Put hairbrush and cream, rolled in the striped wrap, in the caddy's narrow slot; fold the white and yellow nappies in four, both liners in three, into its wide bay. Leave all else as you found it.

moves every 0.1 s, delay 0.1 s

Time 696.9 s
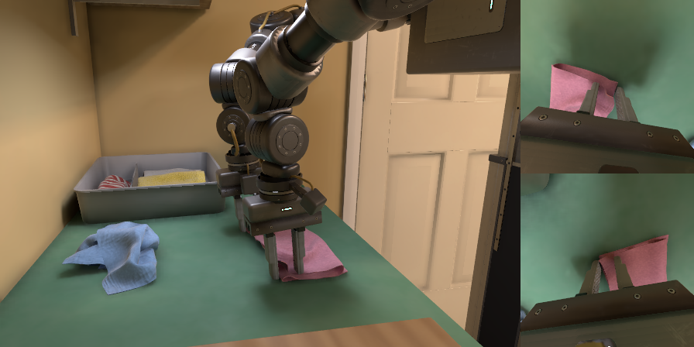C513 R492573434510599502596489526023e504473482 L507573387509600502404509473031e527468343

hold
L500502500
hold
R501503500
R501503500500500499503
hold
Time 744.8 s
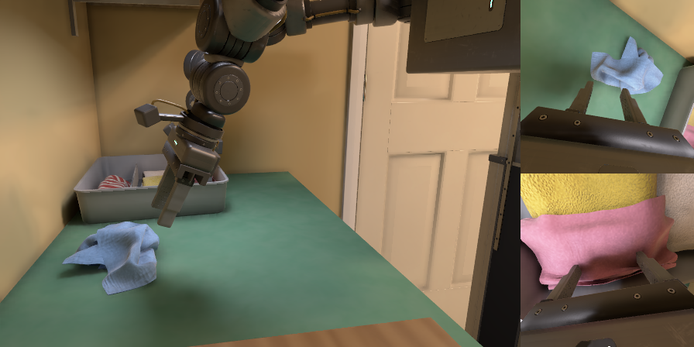C513 R458563488490598517468481593100e499459513 L457549388456590497461484591050e522449354

R500481498500500501490
R503479497499502503500
R505477496500503505487
R506475496500504507500
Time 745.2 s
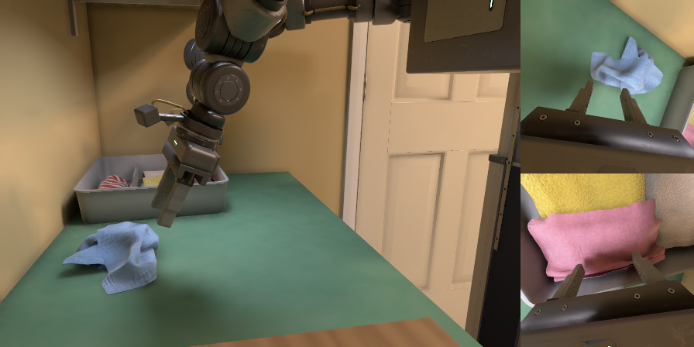C513 R458556488488598517469480593087e499455515 L457549388456590497461484591050e522449354

R507475495500504507487
R508474494499506508500
R510475494498507507487
R511474493497509507500
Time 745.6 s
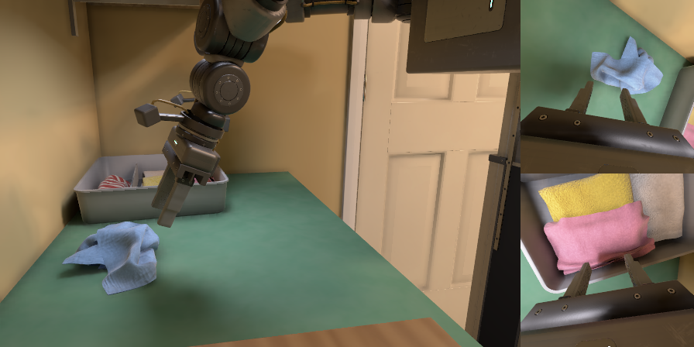C513 R462545486479596518478478595054e500447520 L457549388456590497461484591050e522449354

R511475494496510507493
R509479494497508506500e502483505
R507485496498506504500e501484500
R504491498499504502500
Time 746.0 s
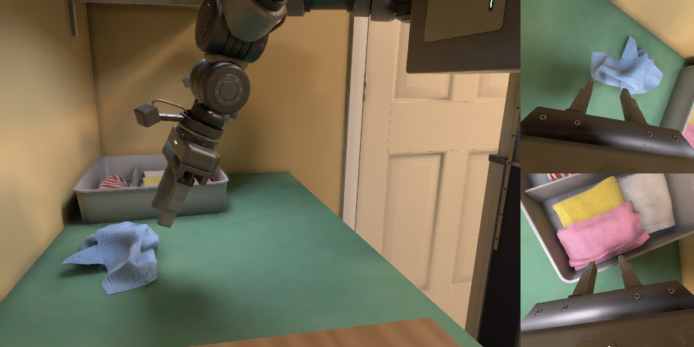C513 R465536483472595516491481598040e500441522 L457549389456590497461484591050e522449354

hold
R500500500500500500500
hold
hold
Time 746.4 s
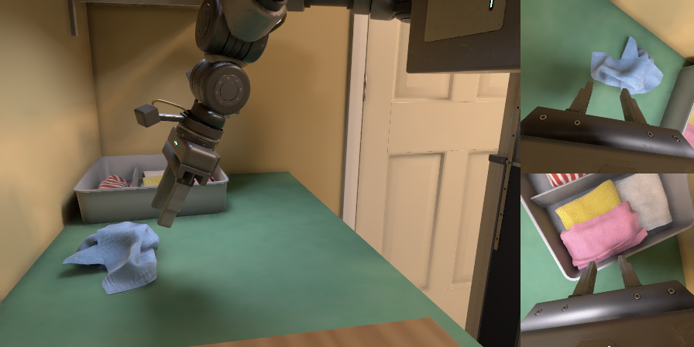C513 R466535483471594516493481598040e500440522 L457549388456590497461484591050e522449354

R501500500 L499503498499502500500
L498508495498505499497e501509497
L497514492496508498500e501515498
L496517489495510498500e502518496
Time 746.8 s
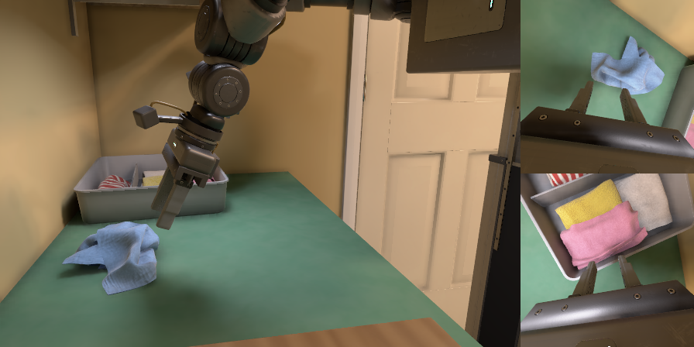C513 R466535483471594516493481598040e500440522 L457551387457590497464486592050e522452353

L496519489494511498500e502521498
L496519490495510498500e502522499
L496517493496506499500e502518502
L497516495
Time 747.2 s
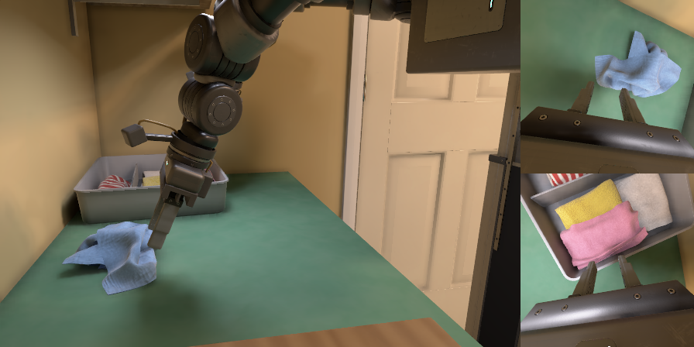C513 R466535483471594516493481598040e500440522 L455557384459591496476493597047e523458353

L497514499
L497514499500500500500
L497513499
L497513498
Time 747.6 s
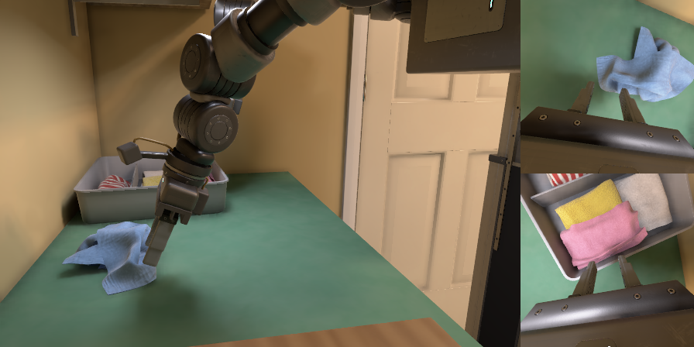C513 R466535483471594516493481598040e500440522 L454564383459591496478495597047e523465355

L497513499
L497513499
L498512500e503514504
L498508499e503512501
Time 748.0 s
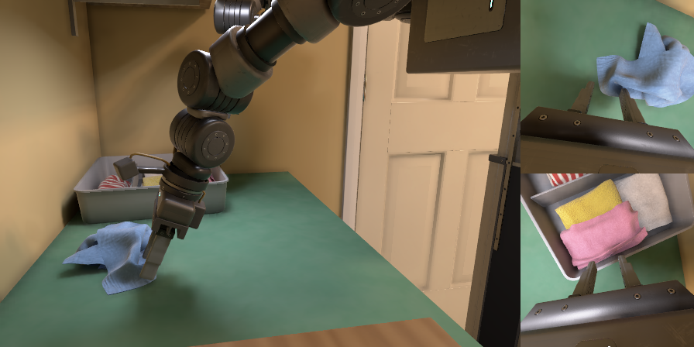C513 R466535483471594516493481598040e500440522 L453568382459591496478495597047e523468357

hold
hold
L500500500
hold
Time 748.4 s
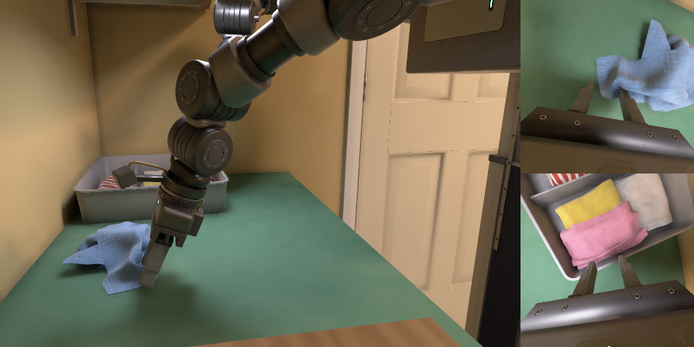C513 R466535483471594516493481598040e500440522 L452570382459591496478495597047e524471358

hold
L500500500500500500488
hold
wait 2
L500500500500500500489
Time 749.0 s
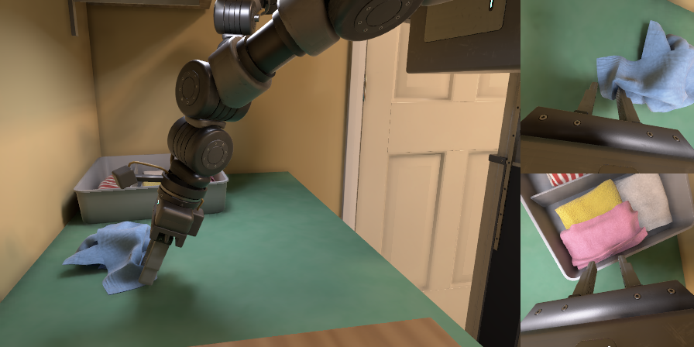C513 R466535483471594516493481598040e500440522 L452570382459591496478495597035e524471358

hold
hold
L501500500
L501500500500500500488
hold
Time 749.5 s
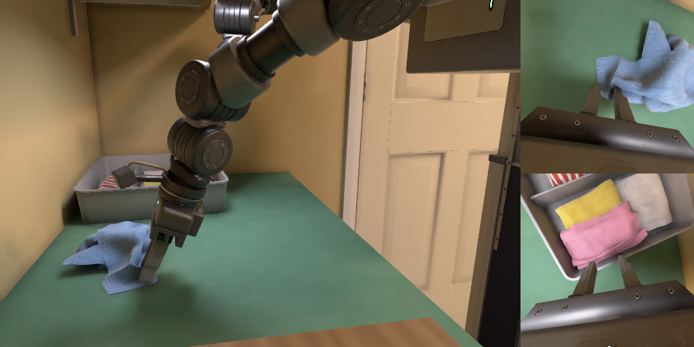C513 R466535483471594516493481598040e500440522 L452570382459591496478495597024e524471358

hold
hold
L500500500500500500494
L500500500500500500494
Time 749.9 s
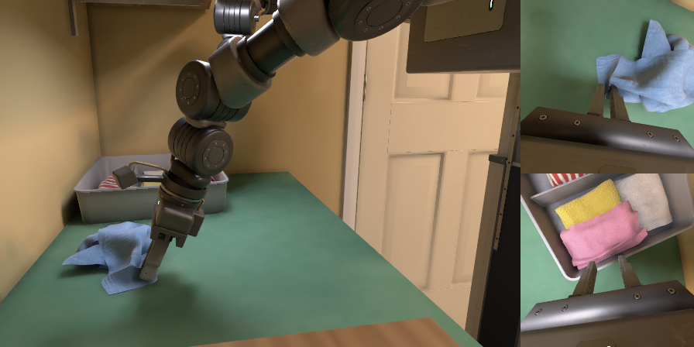C513 R466535483471594516493481598040e500440522 L452570382459591496478494597004e524471358

hold
hold
L500501499
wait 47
R503500496498503500500 L503494499
R507500492497505499500 L506486499500500501500
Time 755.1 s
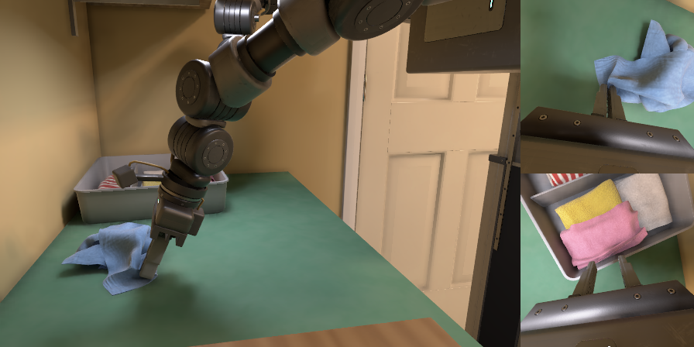C513 R466535483471595516494482598040e500440522 L453570382459591496478494597004e524471357

R512500487495508498500 L509476499499500502500
R515499483493511497497 L513469500499500503500
R517499481491513497500 L517467501
R517499482491513497500 L521468501501500501500
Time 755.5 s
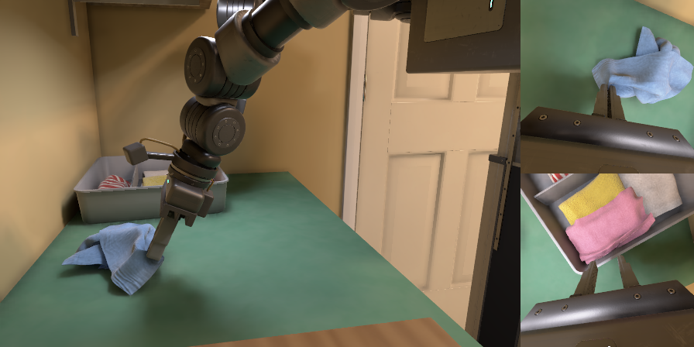C513 R472535477476597511507491599037e500441522 L457559382456590495478495597003e524462349

R517500482491512497500 L524470502
R517500481491512496500 L525471501501501501500
R517500480491512496500 L526471501501501501500
R517499481492513497500 L526472501
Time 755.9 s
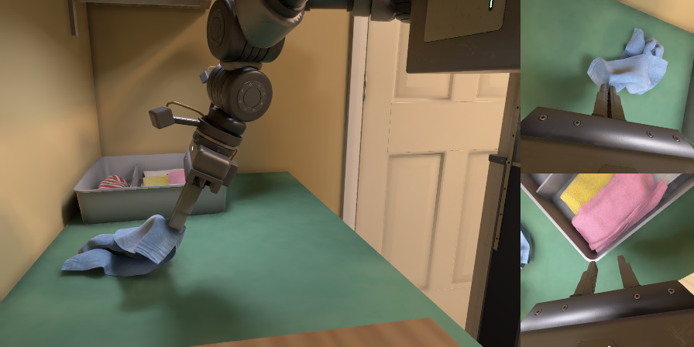C513 R477535470481598504521500598037e500443522 L466549382455589496479493597003e526455342

R517500481492513497500 L525471502501500500500
R517500481491512497497 L525472502502500500500e505476487
R516500481491512496500 L525472501502500498500e506476488
R516499481491512496500 L525472500502500497500
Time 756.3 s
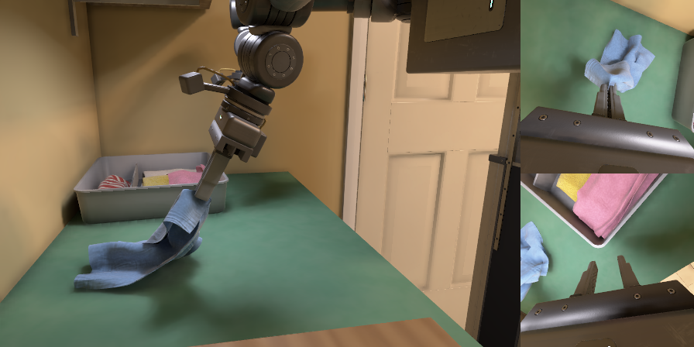C513 R484535463485599495538510592034e500445522 L476538383454589498479491597003e528447335

R516500482492512496500e500504500 L526471500502500495500e503488493
R516501482492512495500 L526471500502501495500e507477490
R517504483492511493500 L526471500502501495500e508474490
R517505484492510491500 L525470500503501495500e509471491
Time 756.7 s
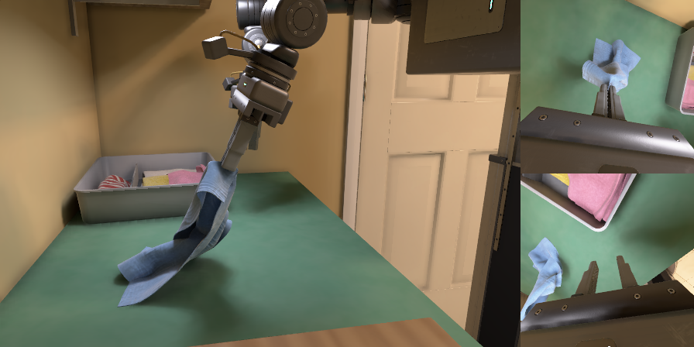C513 R491535455491599485554517582034e500448523 L487525383460592501479490597003e532436330

R517506486492510490500 L526471501502500494500
R515505486492510490500 L526471500502500494500
R515505485493510490500 L526471500502500495500
R516505485493510491497 L526471500503501495500
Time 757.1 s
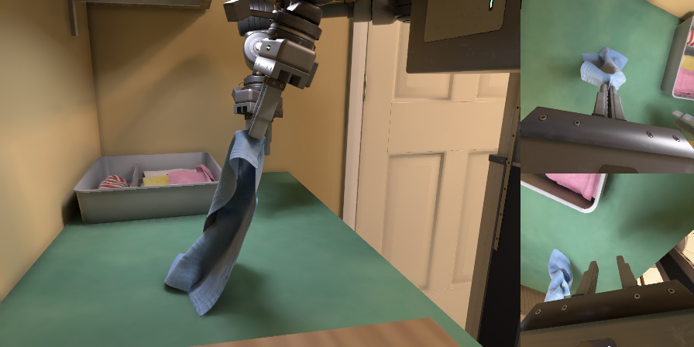C513 R496537450500597477566517573034e501452524 L495516383466594504479488597003e534429327

R516505484493509491500 L525471500503501494500
R516505485492509490500 L525470501502501494500
R515505485492510490500 L524469502502500494500
R515505486492510490500 L523468502502500494500
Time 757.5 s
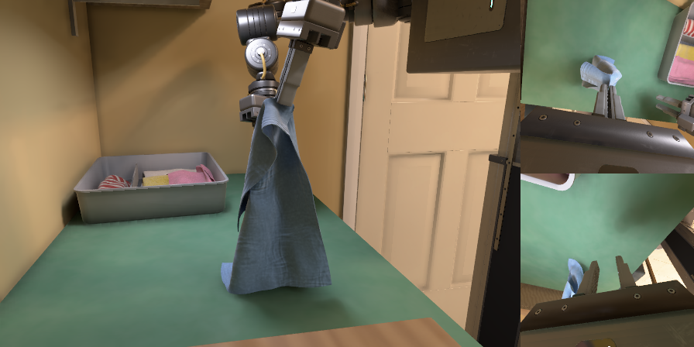C513 R502539444509594467576514563031e501458525 L505504383472596507479487597003e539421323

R516505485492510491500 L523468502503501493500e517476492
R516505485492509491500 L523468501503501493500e517476493
R516505485493509490500 L523468501503501493500e517478493
R515504485493510490500 L523468502503501493500e517480493
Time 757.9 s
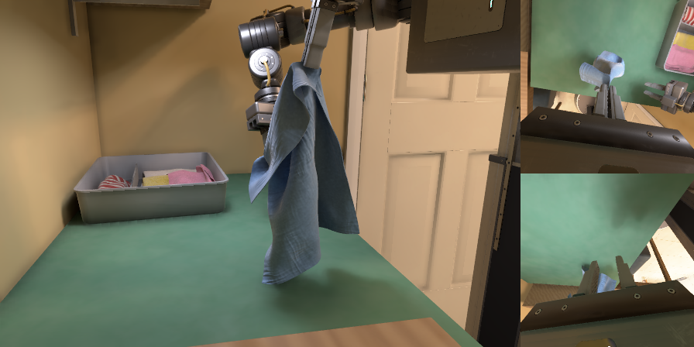C513 R509541438517588455586509549031e504466528 L515490384481598511478485596003e547409320

R514504485492510490500 L522469502503501493500
R514504486492509491500 L521469502503500493500
R512503488494508492500 L518473502502500494500
R509503491496506494500 L514481501502500495500
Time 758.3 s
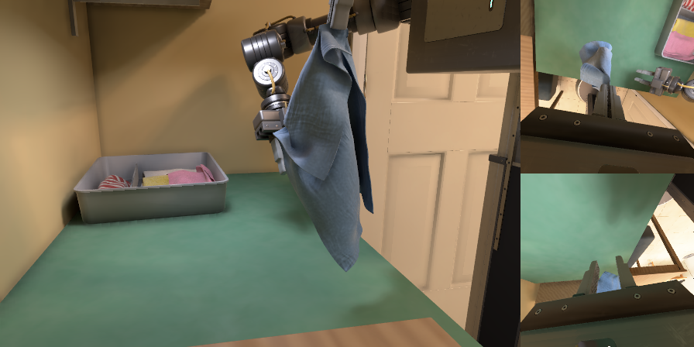C513 R514543432521581445593502538031e506474531 L523478385490598515477483596003e553403317

R505502495 L508490500
R502501498
R500500499499500500500
hold
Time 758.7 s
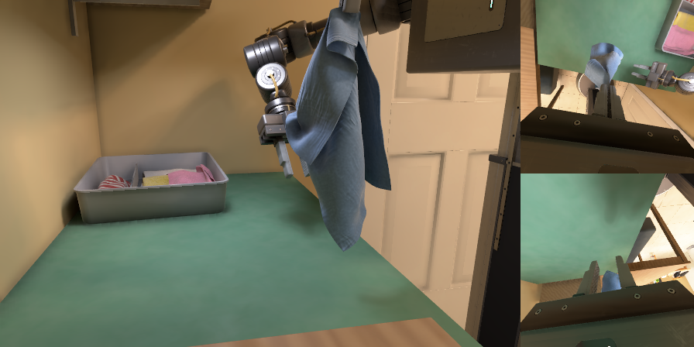C513 R516543431521579443594500535031e507476531 L525476384492598516477482596003e555402316

hold
hold
hold
hold
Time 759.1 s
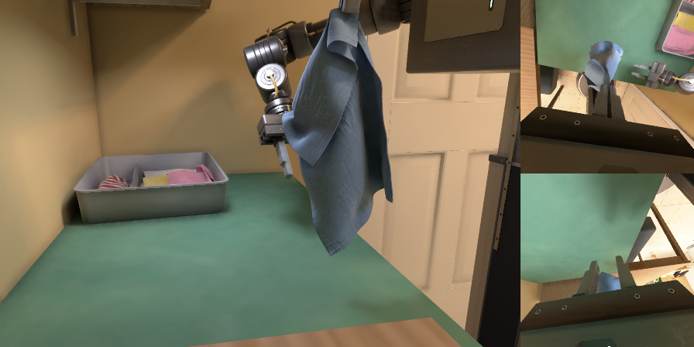C513 R516543431521579442594500535031e507476531 L525476385492598516477482596003e555402316

hold
hold
hold
hold
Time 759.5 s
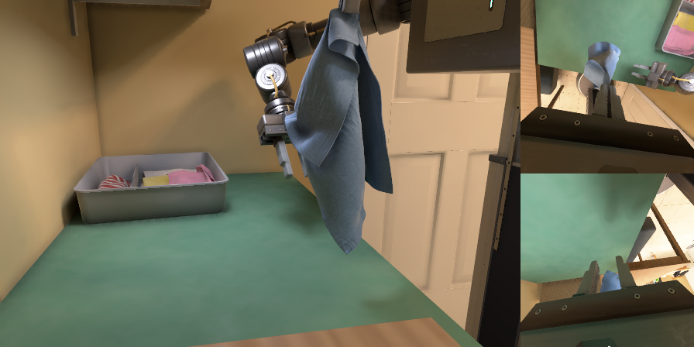C513 R516543431522579442594500535031e507476531 L525476385492598516477482596003e555402316

hold
hold
hold
hold
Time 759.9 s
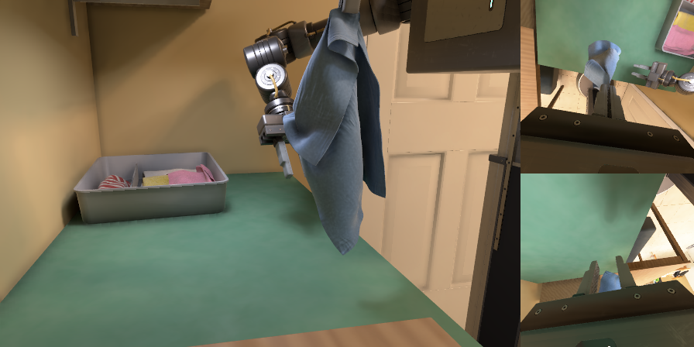C513 R516543431522579442594500535031e507476531 L525476384492598516477482596003e555402316

hold
hold
hold
hold
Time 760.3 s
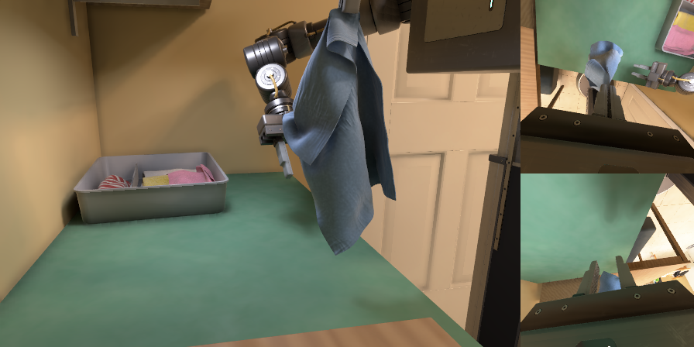C513 R516543431522579442594500535031e507476531 L525476385492598516477482596003e555402316

hold
hold
hold
hold
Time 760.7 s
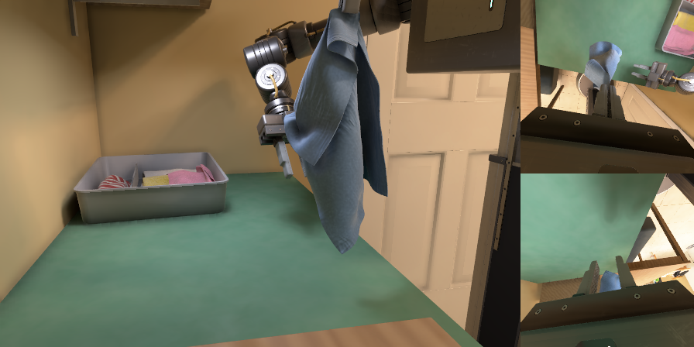C513 R516543431522579442594500535031e507476531 L525476385492598516477482596003e555402316

hold
hold
hold
hold
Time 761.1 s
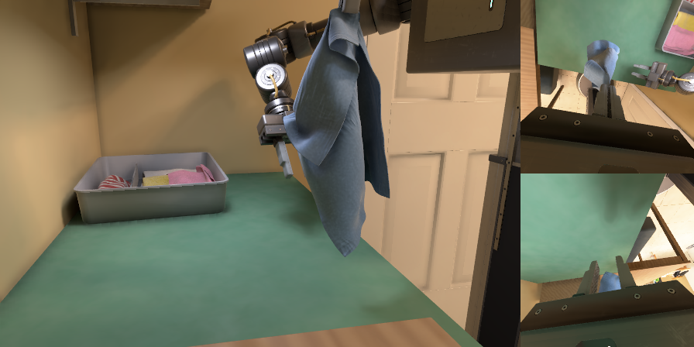C513 R516543431522579442594500535031e507476531 L525476385492598516477482596003e555402316

hold
hold
hold
hold
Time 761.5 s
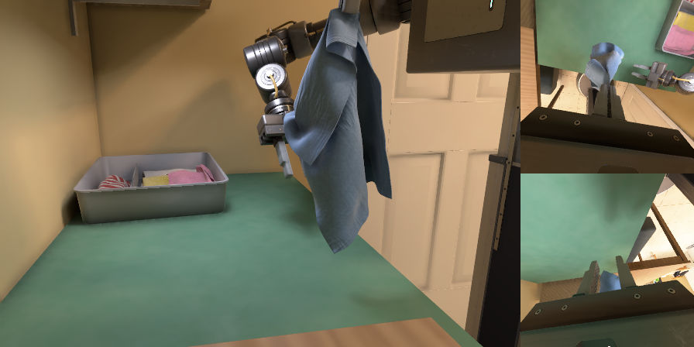C513 R516543431522579442594500535031e507476531 L525476385492598516477482596003e555402316

hold
hold
hold
hold
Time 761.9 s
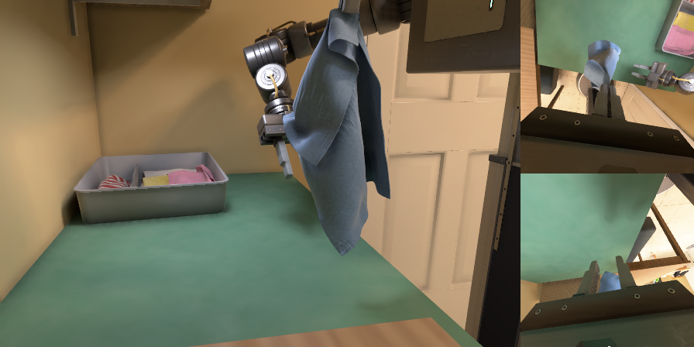C513 R516543431522579442594500535031e507476531 L525476385492598516477482596003e555402316

hold
hold
hold
hold
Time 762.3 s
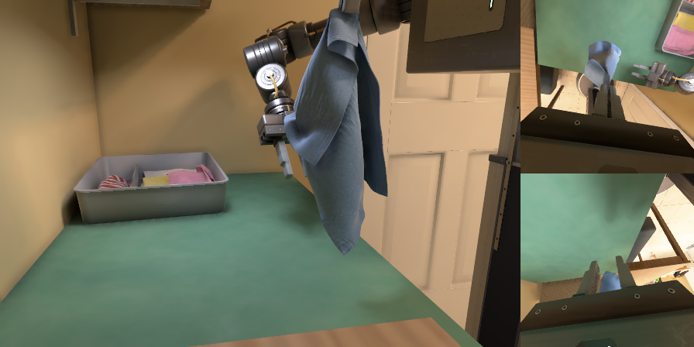C513 R516543431522579442594500535031e507476531 L525476385492598516477482596003e555402316

hold
hold
hold
hold
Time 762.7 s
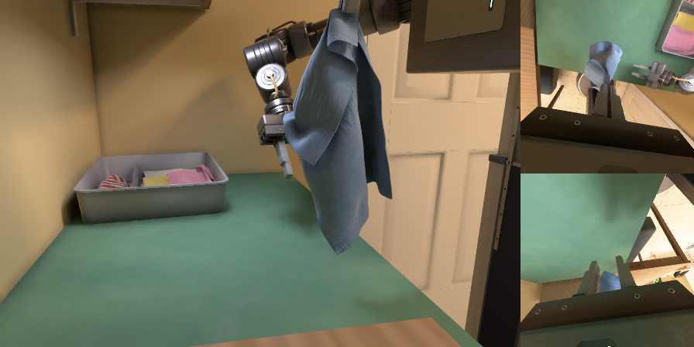C513 R516543431522579442594500535031e507476531 L525476385492598516477482596003e555402316

hold
hold
hold
hold
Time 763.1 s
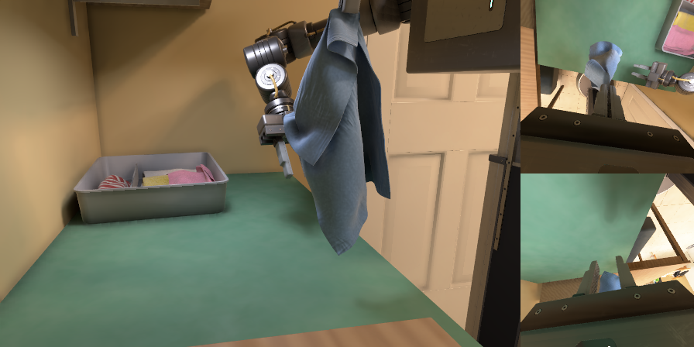C513 R516543431522579442594500535031e507476531 L525476385492598516477482596003e555402316

hold
hold
hold
hold
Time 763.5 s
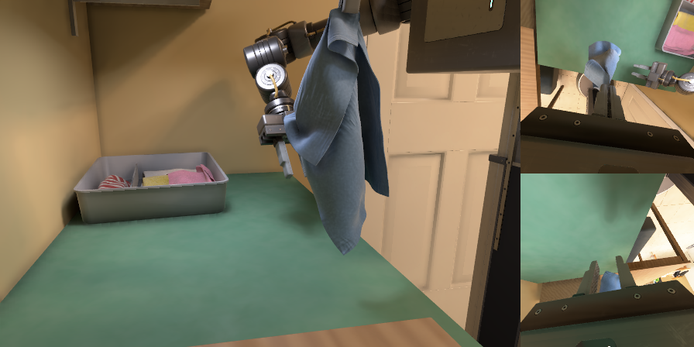C513 R516543431522579442594500535031e507476531 L525476385492598516477482596003e555402316

hold
hold
hold
hold
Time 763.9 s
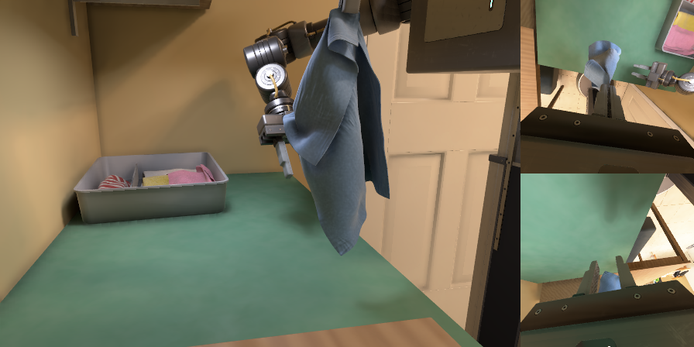C513 R516543431522579442594500535031e507476531 L525476385492598516477482596003e555402316

hold
hold
hold
hold
